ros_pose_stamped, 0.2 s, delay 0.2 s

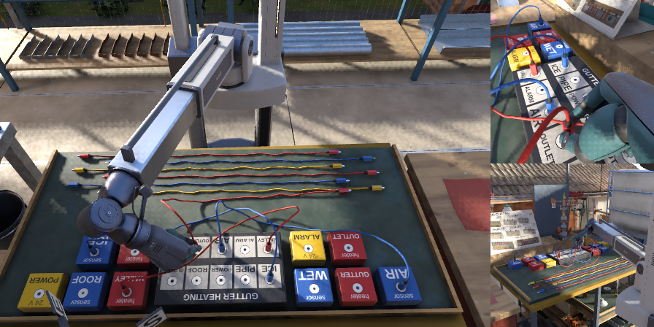R 755 -98 98, -44 37 -82, 72 69 -7, 0, tips 14 40 122, 17 63 122, 7 33 70, -8 29 63, -17 31 56. Base. Camera 1142 5 849, -64 4 -77, 6 100 0
pose: {position: {x: 0.7550, y: -0.0984, z: 0.0975}, orientation: {x: -0.382, y: -0.874, z: -0.087, w: 0.289}}
gripper: {position: 0.0000}
thumb: {thumb_x: 0.0139, thumb_y: 0.0401, thumb_z: 0.1224}
index: {index_x: 0.0170, index_y: 0.0628, index_z: 0.1225}
middle: {middle_x: 0.0067, middle_y: 0.0328, middle_z: 0.0702}
ring: {ring_x: -0.0081, ring_y: 0.0289, ring_z: 0.0635}
little: {little_x: -0.0175, little_y: 0.0309, little_z: 0.0562}
base: {forward: 0.0000, left: 0.0000, turn_left: 0.000}

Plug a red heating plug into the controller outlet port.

pose: {position: {x: 0.7500, y: -0.0920, z: 0.0849}, orientation: {x: -0.388, y: -0.871, z: -0.067, w: 0.295}}
thumb: {thumb_x: 0.0172, thumb_y: 0.0603, thumb_z: 0.1135}
index: {index_x: 0.0189, index_y: 0.0450, index_z: 0.1173}
middle: {middle_x: 0.0067, middle_y: 0.0330, middle_z: 0.0693}
ring: {ring_x: -0.0078, ring_y: 0.0284, ring_z: 0.0628}
little: {little_x: -0.0163, little_y: 0.0310, little_z: 0.0569}
base: {forward: 0.0002, left: -0.0001, turn_left: 0.000}
